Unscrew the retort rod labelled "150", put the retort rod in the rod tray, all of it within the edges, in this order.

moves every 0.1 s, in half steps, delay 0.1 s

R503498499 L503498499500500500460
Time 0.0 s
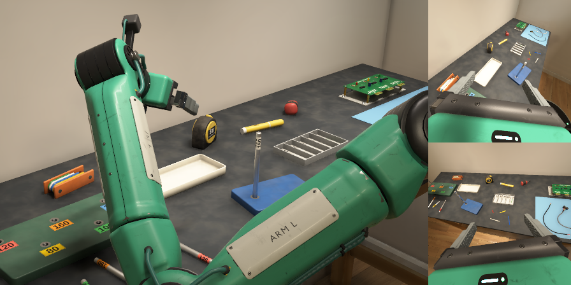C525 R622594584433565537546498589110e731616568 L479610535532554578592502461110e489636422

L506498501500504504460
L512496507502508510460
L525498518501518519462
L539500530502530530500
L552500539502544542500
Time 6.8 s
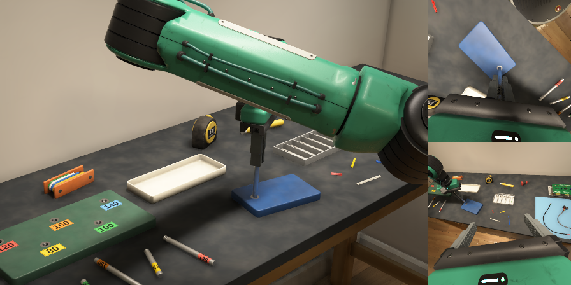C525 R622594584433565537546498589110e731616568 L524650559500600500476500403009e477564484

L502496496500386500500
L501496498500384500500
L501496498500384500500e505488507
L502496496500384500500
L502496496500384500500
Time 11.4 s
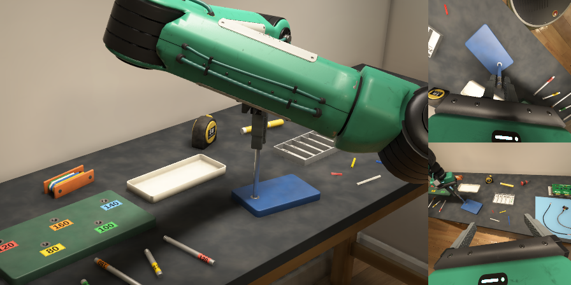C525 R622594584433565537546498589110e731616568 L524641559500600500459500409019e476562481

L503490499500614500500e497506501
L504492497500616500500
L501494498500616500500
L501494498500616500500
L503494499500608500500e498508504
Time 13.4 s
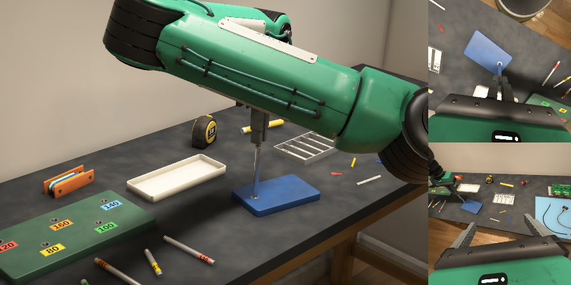C525 R622594584433565537546498589110e731616568 L524639559500600500455500411008e476562481

L501496498500384500500e504488505
L504496497500384500500
L502496496500384500500
L501496498500384500500e506488506
L503496499500384500500
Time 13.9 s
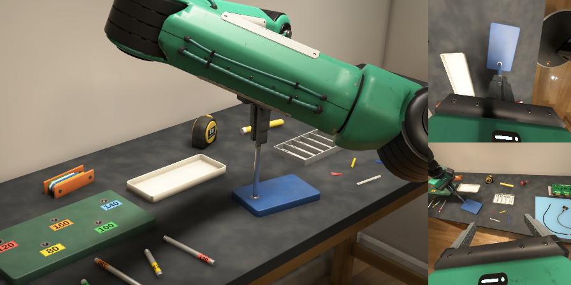C525 R622594584433565537546498589110e731616568 L524639559500600500558500419008e477559481

L502494496500384500500
L502494496500386500500e508484506
L503494499500384500500
L504494497500384500500e510482510
L504494497500384500500
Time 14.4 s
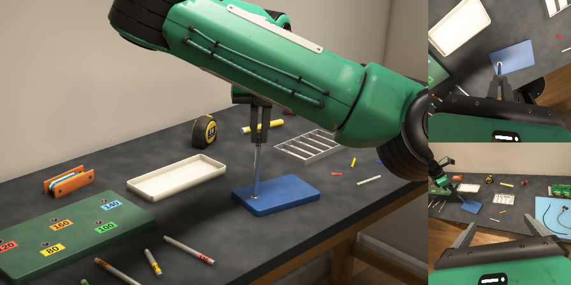C525 R622594584433565537546498589110e731616568 L524639559500600500599500513008e479556481

L503494499500384500500e511480508
L503494499500384500500
L504492497500384500500
L504492497500384500500e513476509
L503492499498384499500e511478508
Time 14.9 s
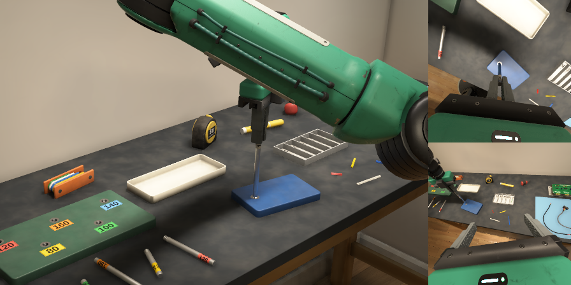C525 R622594584433565537546498589110e731616568 L524639559500600500535500594008e482550482

L503492499500384500500e515474510
L503492499500384500500
L503492499500392500500
L503492499500432500500
hold
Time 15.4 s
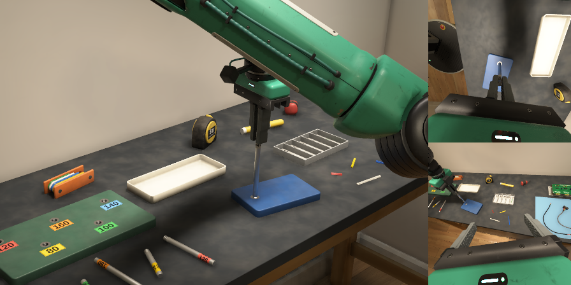C525 R622594584433565537546498589110e731616568 L524638559500600500438500579008e485543484

L503492499500496500500
hold
hold
L504498497
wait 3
L503498499
hold
hold
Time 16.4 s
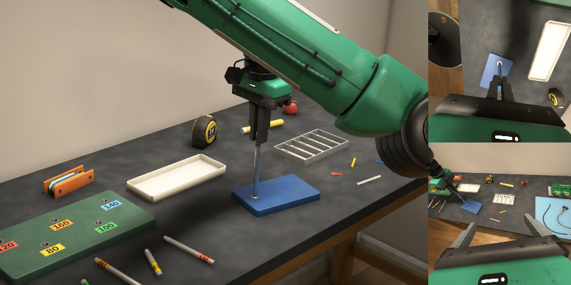C525 R622594583433565537546498589110e731616568 L523638559500600500435500576008e486542484

hold
L504498497500502500511
L504496497500514500500
L502494496500532500500
L500496496500566500500
L502498496500598500500
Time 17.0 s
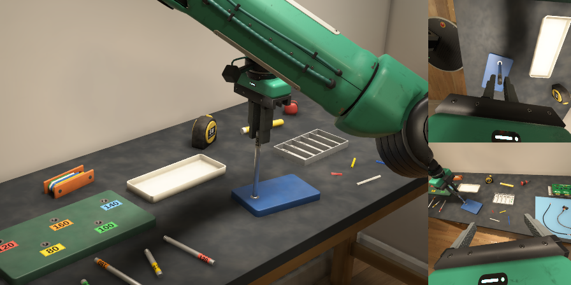C525 R622594584433565537546498589110e731616568 L524638559500600500444500583019e486542484

L502498496500612500500e482532499
L501498498500614500500
L501498498500614500500
L501500498502616501500
L504498497502614501500e488526501
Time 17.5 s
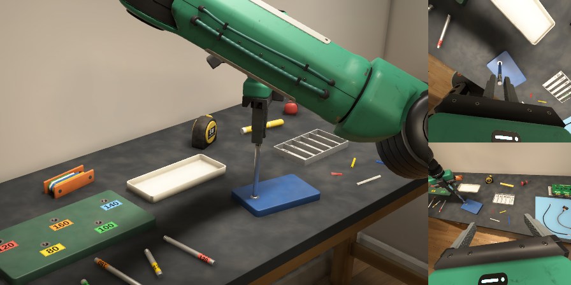C525 R622594583433565537546498589110e731616568 L524638559500600499539500592019e482549482

L502498496500614500500
L501498498500616500500
L501498498500614500500
L503500499500614500500e494520503
L503498499500614500500
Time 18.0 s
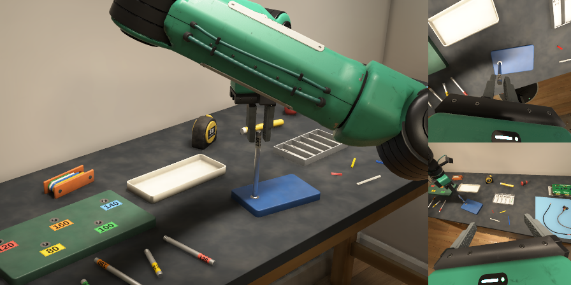C525 R622594584433565537546498589110e731616568 L524638559500600500600500509019e479554482

L501498498500614500500
L502498496500616500500
L502498496500616500500e495516502
L503498499501614498500
L501500498501614498500
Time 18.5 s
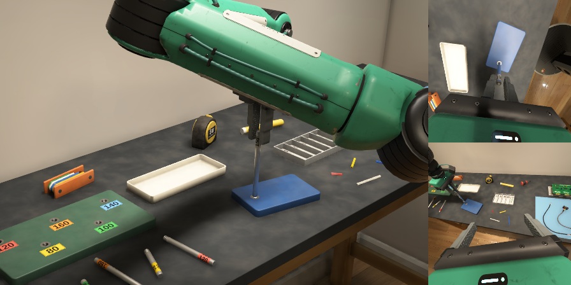C525 R622594583433565537546498589110e731616568 L524638559500600500556500417019e477559481

L501498498500614500500
L504498497500616500500e497512505
L503498499500616500500
L501500498500614500500
L501498498502614501500
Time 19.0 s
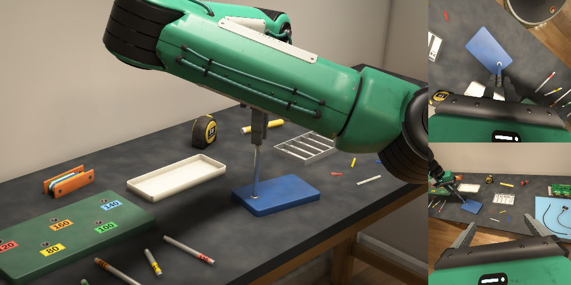C525 R622594584433565537546498589110e731616568 L524638559500600500453500412019e476562481

L504498497500616500500e495512502
L504498497500616500500
L501498498500614500500
L501498498500606500500
L501498498500566500500
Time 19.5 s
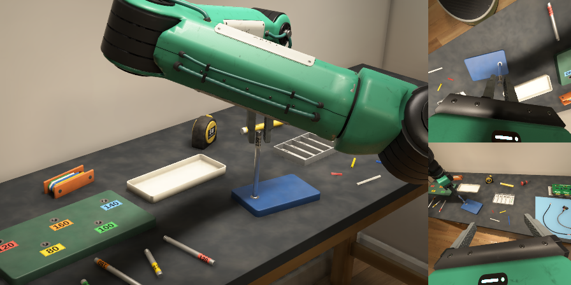C525 R622594584433565537546498589110e731616568 L524639559500600500400500499019e476565481

L501498498500524500500
hold
hold
L504498497502486501481
L504496497502468501500e501500503
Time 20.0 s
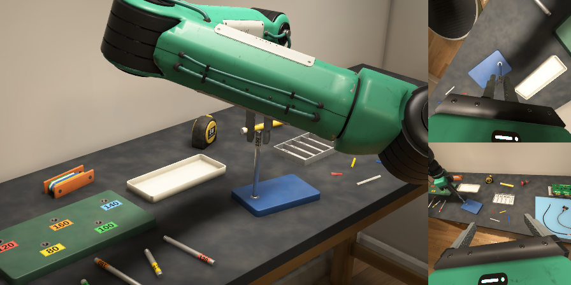C525 R622594584433565537546498589110e731616568 L523639559501600499404501528019e475565481

L503496499500434500500
L503496499500402500500e503494506
L503496499500388500500
L501496498500386500500
L501496498500384500500e503492504
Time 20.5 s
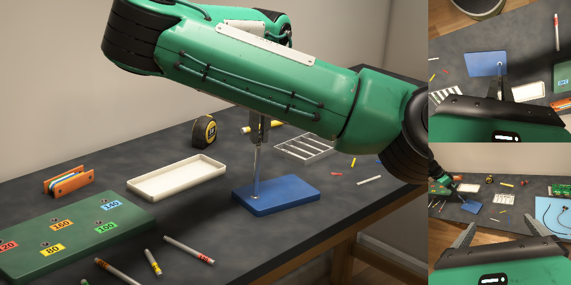C525 R622594583433565537546498589110e731616568 L524639559500600500408500462008e476564481

L501496498500384500500
L501496498500386500500
L501496498500386500500e504490505
L501496498500384500500
L501494498500384500500
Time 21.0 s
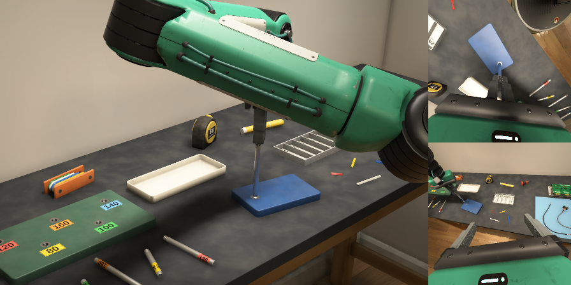C525 R622594584433565537546498589110e731616568 L524639559500600500490500401008e477561481

L502494496500384500500e504488505
L502494496500386500500
L502494496500386500500
L502494496500384500500
L502494496500384500500e507486504
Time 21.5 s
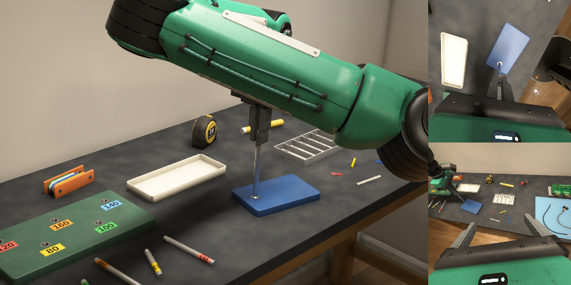C525 R622594584433565537546498589110e731616568 L524638559500600500583500444008e478558481

L502494496500386500500
L502492496500386500500
L502492496500386500500e510480507
L504492497500386500500e509482509
L504492497500384500500e511478508
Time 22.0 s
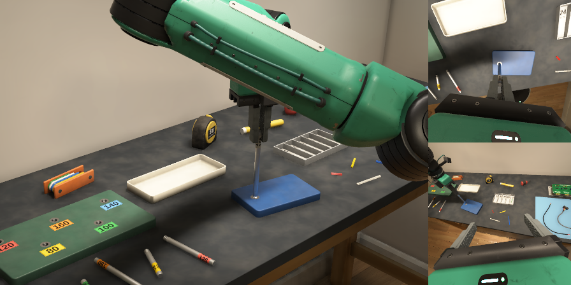C525 R622594584433565537546498589110e731616568 L523638559500600500589500546008e480554481

L504492497500384500500e513476509
L504492497500384500500e514474508
L504492497500386500500e516472508
L503492499500386500500e518472509
L503492499500386500500e519470510
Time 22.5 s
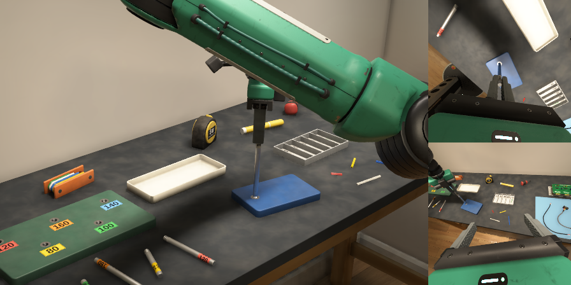C525 R622594584433565537546498589110e731616568 L523638558500600500501500600008e483547482

L503492499500394500500e519470510
L503492499500432500500e513480509
hold
L503492499
hold
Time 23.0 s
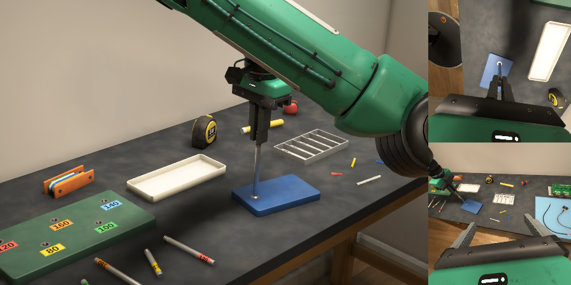C525 R622594584433565537546498589110e731616568 L523638558500600500434500575008e486542484

L504498497
hold
hold
hold
L503498499
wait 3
L503498499500502500511
L504494497500514500500
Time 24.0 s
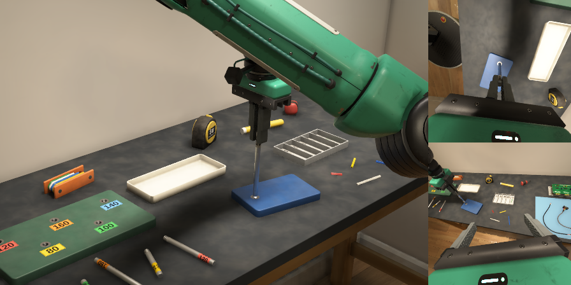C525 R622594583433565537546498589110e731616568 L523638559500600500435500576009e486542484

L504494497500532500500
L502494496500566500500
L502496496500596500500
L501500498500610500500e484530500
L501500498500614500500
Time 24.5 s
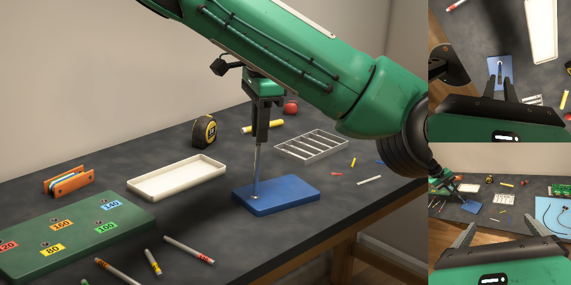C525 R622594583433565537546498589110e731616568 L524637559500600500486500599019e484545483

L501498498500616500500
L502498496502616501500e488524501
L502498496502616501500
L501498498500614500500
L501498498500614500500e492522502
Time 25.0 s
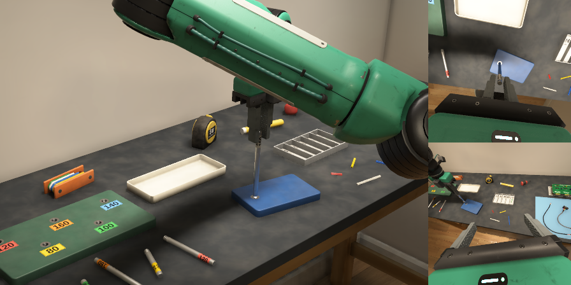C525 R622594583433565537546498589110e731616568 L524638559500600500581500559019e480552482

L503498499500614500500
L502500496500614500500
L501498498500616500500e493518501
L503498499500616500500
L503498499500616500500
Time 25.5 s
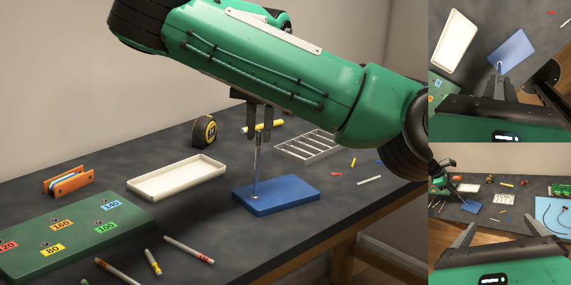C525 R622594583433565537546498589110e731616568 L524638559500600500591500457019e478557481

L504498497501614498500
L502498496501614498500e496514500
L501498498500616500500
L501498498502614501500e497514505
L501498498502614501500
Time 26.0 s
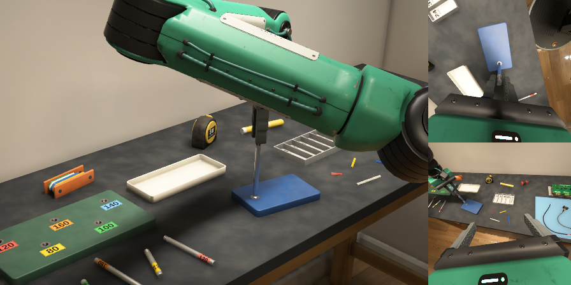C525 R622594583433565537546498589110e731616568 L524638559500600500505500400019e477560481

L502498496500616500500
L504498497500616500500e499510506
L503498499500614500500
L501498498500614500500
L501498498500616500500e499508506
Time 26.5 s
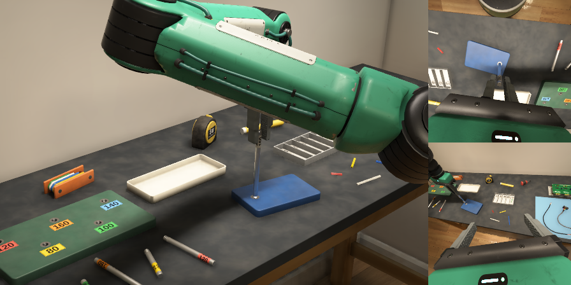C525 R622594584433565537546498589110e731616568 L524638559500600500415500447019e476563481

L503498499500616500500
L501498498500606500500
L501496498502568501500
hold
L504498497
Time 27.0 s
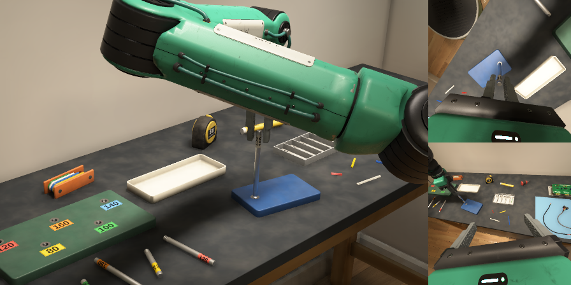C525 R622594584433565537546498589110e731616568 L523638559500600500404500528019e475565480

hold
L503498499500498500481
L501498498500486500500
L501498498500468500500e502500505
L504498497500434500500
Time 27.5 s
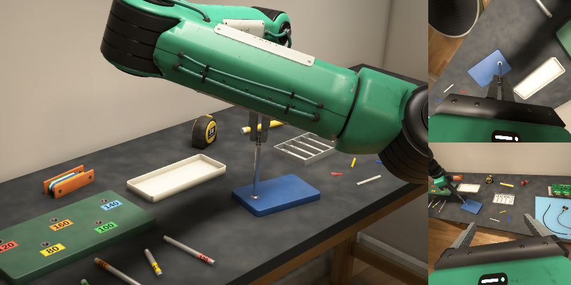C525 R622594584433565537546498589110e731616568 L524638559500600500402500521008e475565480

L504498497500402500500e503494506
L501498498498388499500
L501498498498386499500
L502496496500386500500e504492505
L502496496500386500500
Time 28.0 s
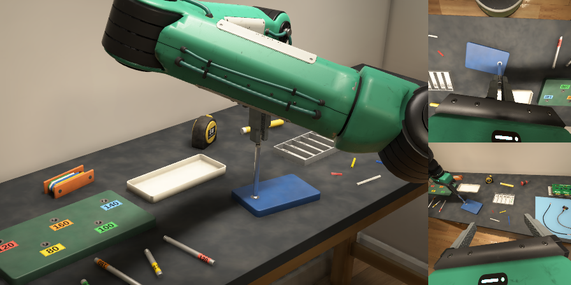C525 R622594583433565537546498589110e731616568 L524638559500600500425500434008e476563481

L501496498500384500500
L501496498500384500500e505490507
L501496498500384500500
L502496496500386500500
L502496496500386500500e506488506
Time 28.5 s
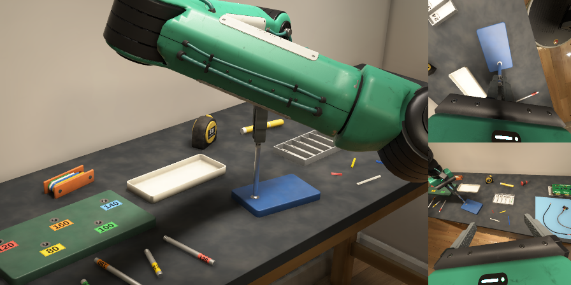C525 R622594584433565537546498589110e731616568 L524638559500600500522500402008e477561481

L502496496500386500500
L502494496500384500500
L502494496500384500500e507486508
L502494496500386500500
L502494496500386500500
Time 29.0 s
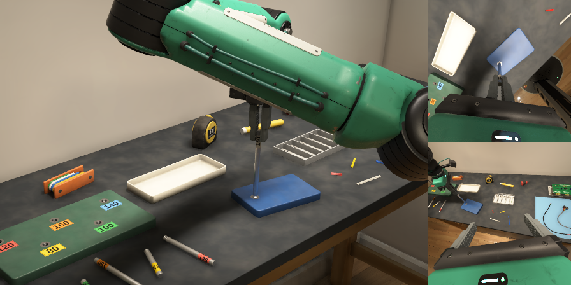C525 R622594584433565537546498589110e731616568 L524638559500600500596500473008e478557481

L502494496500384500500e510482507
L502494496500384500500
L504492497500386500500
L504492497500386500500e514478512
L503492499498386499500e512480511
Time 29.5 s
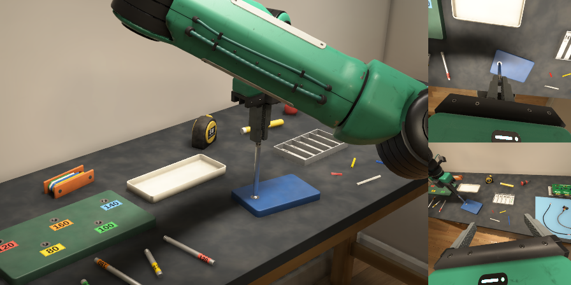C525 R622594584433565537546498589110e731616568 L524638559500600500570500572008e480552481

L503492499498384499500e513476509
L504492497500384500500e516472508
L503492499500386500500e516472508
L503492499500386500500e518470509
L503492499500392500500e519470510
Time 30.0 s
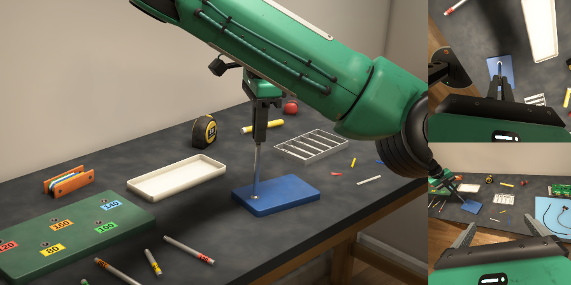C525 R622594584433565537546498589110e731616568 L523638559500600500470500596008e483546483

L503492499500432500500e514480508
L503492499500476500500
hold
hold
L504498497500500500500
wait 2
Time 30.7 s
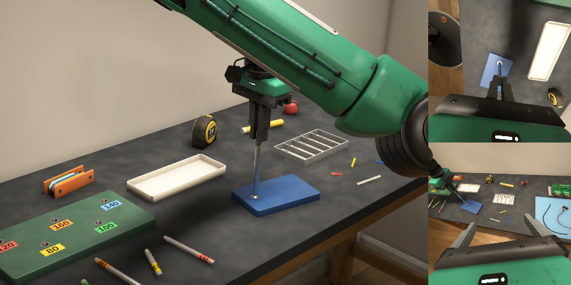C525 R622594583433565537546498589110e731616568 L524638559500600500434500575008e486542483

hold
L503498499
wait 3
L503498499500502500511
L504496497500514500500
L502494496500532500500
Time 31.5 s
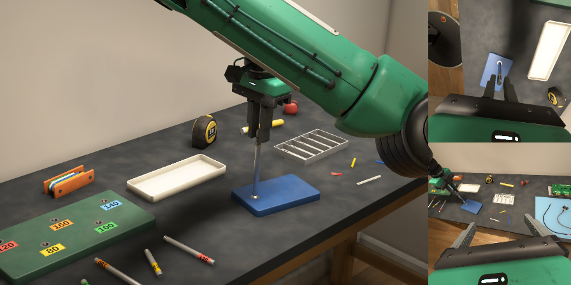C525 R622594584433565537546498589110e731616568 L524638559500600500436500576019e486542483

L502494496500566500500
L502496496500598500500
L502500496499612502500e484530500
L501500498502616501500
L501500498500616500500
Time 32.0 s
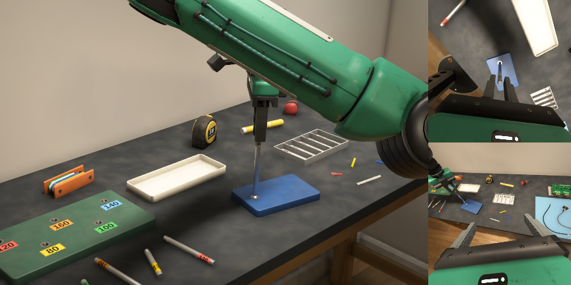C525 R622594583433565537546498589110e731616568 L524637559500600500508500600019e483547482

L502498496500614500500
L502498496500614500500e490522502
L503498499502616501500
L501498498500616500500
L501498498500614500500e492520502
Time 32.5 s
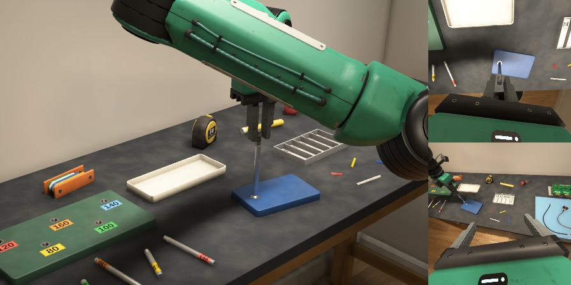C525 R622594583433565537546498589110e731616568 L524637559500600500592500540019e480553481

L501498498500614500500
L502500496500616500500
L503498499500616500500e493516501
L504498497500614500500
L503498499500614500500
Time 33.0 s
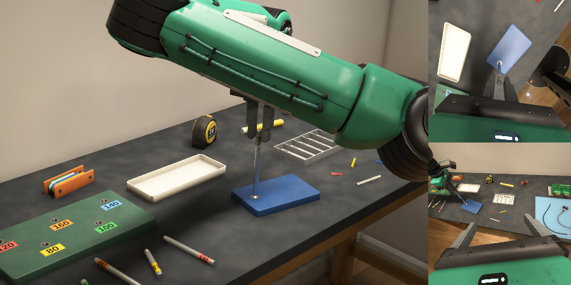C525 R622594583433565537546498589110e731616568 L524637559500600500579500439019e478558481

L501498498501614498500
L501498498501614498500e496514503
L501498498500616500500
L501498498502616501500
L504498497500614500500e496512503
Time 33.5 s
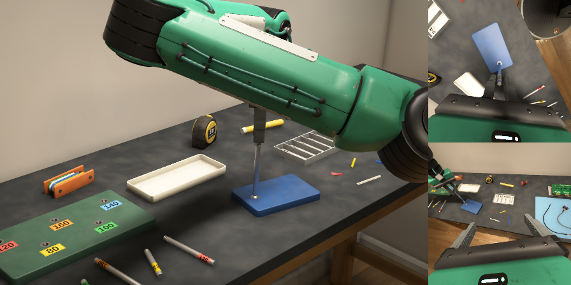C525 R622594583433565537546498589110e731616568 L523637559500600500484500401019e477561481

L504498497500614500500
L501498498500614500500
L501498498500614500500
L504498497500616500500e499510506
L504498497500616500500
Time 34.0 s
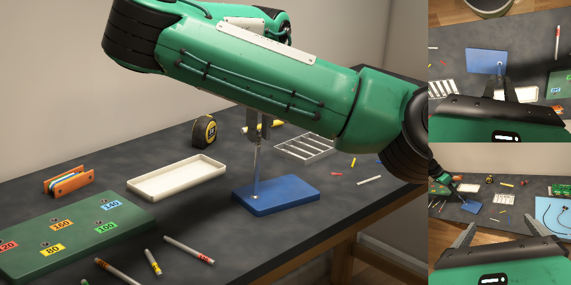C525 R622594583433565537546498589110e731616568 L524637559501600500406500467019e476563481

L501498498500606500500
L501498498502566501500
L501498498502524501500
hold
hold
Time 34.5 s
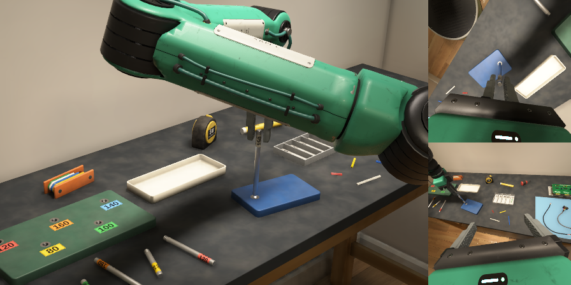C525 R622594583433565537546498589110e731616568 L524638559500600500404500528019e475565480

L503498499500486500481
L503498499500468500500
L504498497500434500500e502498505
L504498497500402500500
L504498497500388500500
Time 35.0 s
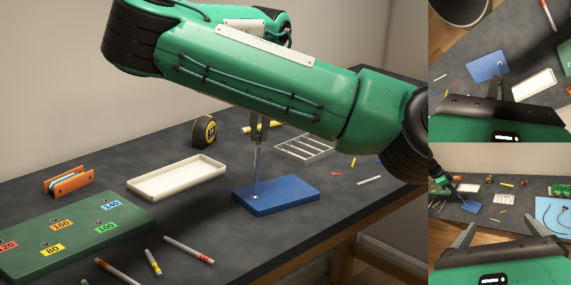C525 R622594584433565537546498589110e731616568 L524638559500600500400500492008e475565480

L503498499500386500500e503492506
L501496498498384499500
L501496498500384500500
L504496497500384500500e504490505
L502496496500386500500
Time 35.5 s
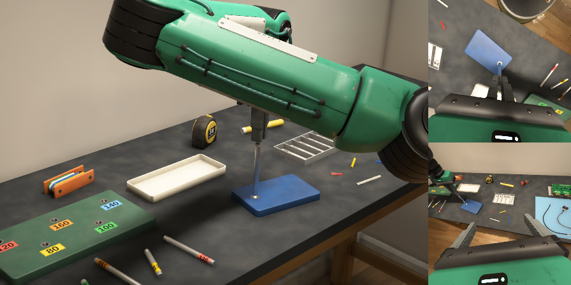C525 R622594584433565537546498589110e731616568 L524638559500600500459500409008e476562481

L501496498500386500500
L502496496500386500500e504488505
L502496496500386500500
L502496496500386500500
L502494496500384500500e506486506
